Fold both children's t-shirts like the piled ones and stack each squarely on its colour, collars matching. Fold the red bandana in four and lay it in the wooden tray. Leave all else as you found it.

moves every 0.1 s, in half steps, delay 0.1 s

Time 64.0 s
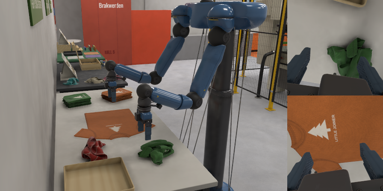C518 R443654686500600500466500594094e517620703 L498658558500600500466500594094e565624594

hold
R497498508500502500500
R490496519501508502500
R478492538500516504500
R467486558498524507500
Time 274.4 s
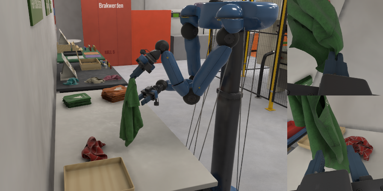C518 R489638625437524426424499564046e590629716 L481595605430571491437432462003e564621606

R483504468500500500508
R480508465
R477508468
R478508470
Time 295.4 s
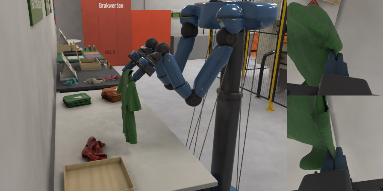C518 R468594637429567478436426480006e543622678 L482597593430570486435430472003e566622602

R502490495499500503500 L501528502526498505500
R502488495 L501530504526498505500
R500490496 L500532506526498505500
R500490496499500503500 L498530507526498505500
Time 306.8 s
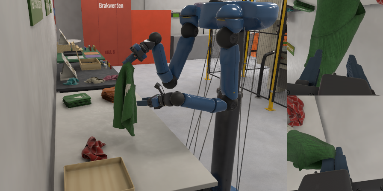C518 R469581629423560477443420482006e539617669 L492631610416524549450500414050e617630604

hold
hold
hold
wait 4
R501498502501500497500
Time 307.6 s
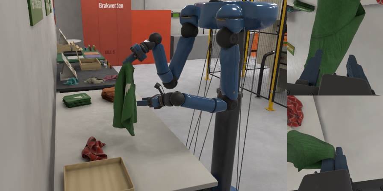C518 R469581629423559476443419483006e540618670 L492631610416524549450500414050e617630604

hold
R500500500
hold
hold
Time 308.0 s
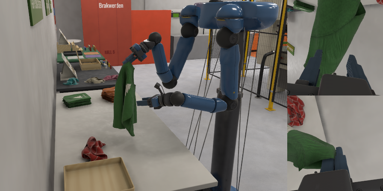C518 R469581630424560477442420482006e539617669 L492631610416524549450500414050e617630604

hold
hold
hold
hold
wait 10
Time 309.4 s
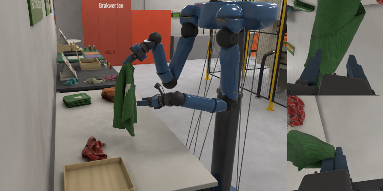C518 R469581630424560477442420482006e539617669 L492631610416524549450500414050e617630604

hold
hold
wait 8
R500498500497502499500 L500500500498500501500
L502500499495500504500
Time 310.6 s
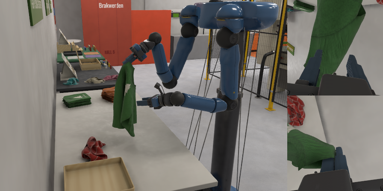C518 R469581630424560477442420482006e539617669 L492631610416524549450500414050e617630604

R500498500496504500500 L504500500488502507500
R500500500493506498500 L505500502482502509500
R500500500488508496500 L505502502477502513500
R500500500486510497500 L507502502473504515500
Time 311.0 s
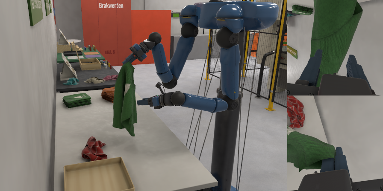C518 R469581629424560477441420488006e539617669 L493631610415524547449488415050e618630605

R500498500486512497500 L507502502470504516500
R500498500485512495500 L507502502469504519500
R498498501485512495500 L506502500470504516500
R498500501485512495500 L506502500470504516500
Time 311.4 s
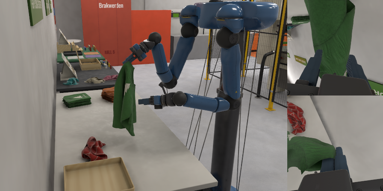C518 R469581629424560477438422503006e539617669 L494632611414524544450462422050e621630605

R499500498485510495500 L507502502468504517500
R499498498485510495500 L507502502467504515500
R500498500486512497500 L507502502469504514500
R498500501486512497500 L509502501469504514500
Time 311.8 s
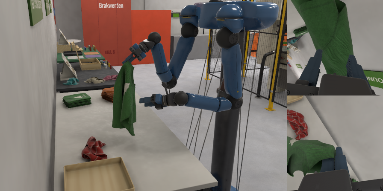C518 R468581629424560476436425517006e539617669 L496632611412524541453439436050e624629606

R500500500485512495500 L509502501469504514500
R500498500485512495500 L506500500467504515500
R499498498486510497500 L507502502467504515500
R497500499486510497500 L507502502469502514500
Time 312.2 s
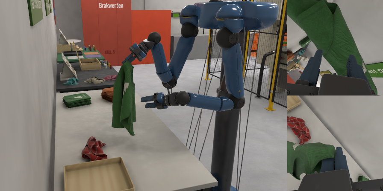C518 R468581629424560477435430531006e539617669 L497633611411524538460421455050e627628606

R498500501485512495500 L507502502468502512500
R500500500485512495500 L507502502466504513500
R500498500485512495500 L507502502466504513500
R500498500485512495500 L507502502468504512500
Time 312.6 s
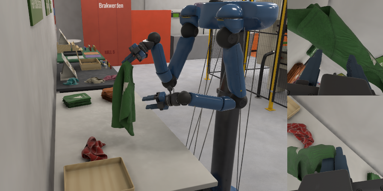C518 R468581629424560477436437544006e539617669 L499633611409524534467408477050e630628605

R498498501486512497500 L506502500468504512500
R498500501486510497500 L506502500468504510500
R500500500485510495500 L507502502466504511500
R500500500485512495500 L507502502466504511500
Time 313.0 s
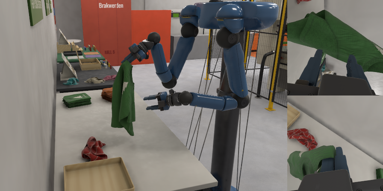C518 R467581629424560477439444556006e538617669 L500634611408524530475403502050e633627605

R499498498485512495500 L506502500466504511500
R499498498485512495500 L506500500468504510500
R498498501486512497500 L504500500467502509500
R498500501486512497500 L501500502467502509500
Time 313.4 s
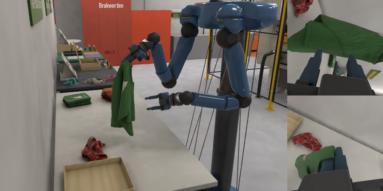C518 R467581629424561477442453567006e538616669 L501634611407524527484405527050e635626604

R500500500485512495500 L501500502467504509500
R500500500485510495500 L500500500467504509500
R499498498485510495500 L500498500465504509500
R497498499484512498500 L500498500465504509500
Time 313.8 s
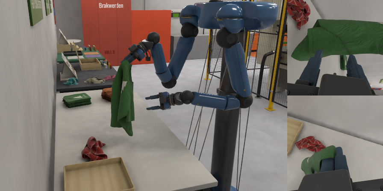C518 R467581629424561477447463577006e538616669 L501634612406524523490415551050e636626603

R498498501484512498500 L500500500467504509500
R500500500485512495500 L500500500466504507500
R500500500485510495500 L500500500466504507500
R500498500485510495500 L500500500466504507500
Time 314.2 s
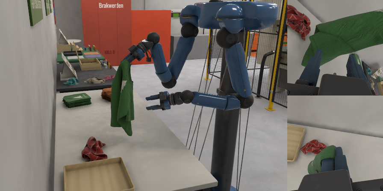C518 R467581629424560477454474585006e538616669 L501634612405524519497431572050e637625602

R498498501485512495500 L502500499466504507500
R498500501486512497500 L502498499466504507500
R500500500486512497500 L500500500466504507500
R500498500485512495500 L500500500465502505500
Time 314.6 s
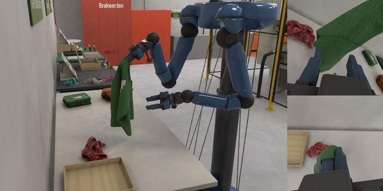C518 R466581629424560477461485591006e538616669 L501634612404524516503452588050e637625600

R499498498485512495500 L500498500465502505500
R499500498485512495500 L500498500465504505500
R500500500492510497500 L500500500465504505500
R500498500490510495500 L503500501467504504500
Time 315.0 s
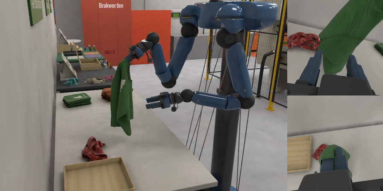C518 R466581628424560477469497595006e538616669 L501634611404524512506477597050e637625599

R498500501488508496500 L502500499471504503500
R498500501490508497500 L500500500477502502500
R500498500493506498500 L500500500485500501500
L500500500492500501500
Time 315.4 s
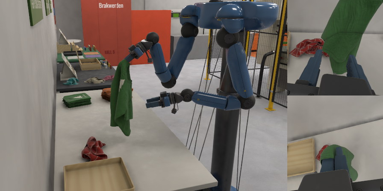C518 R466581628424561477475505597006e537616669 L501634612403524509509497600050e637625597

R500500500498500501500
R500500500
hold
hold
hold
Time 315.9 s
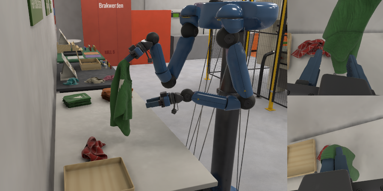C518 R466581628424560477476507597006e538616669 L501634611403524508509499600050e637625597

hold
hold
hold
hold
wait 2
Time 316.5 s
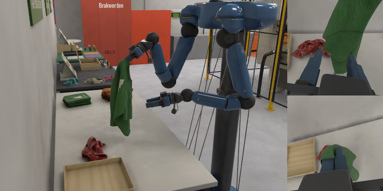C518 R466581628424560476475507597006e538616669 L501634611403524508509499600050e637625597

hold
hold
hold
hold
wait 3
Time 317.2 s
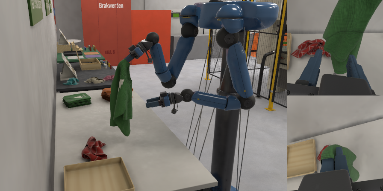C518 R466581628424560477475507597006e538616669 L501634611403524508509499600050e637625597

hold
hold
hold
hold
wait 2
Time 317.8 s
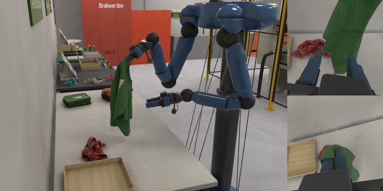C518 R466581628424560477476506597006e538616669 L501634611403524508509499600050e637625597

hold
hold
hold
hold
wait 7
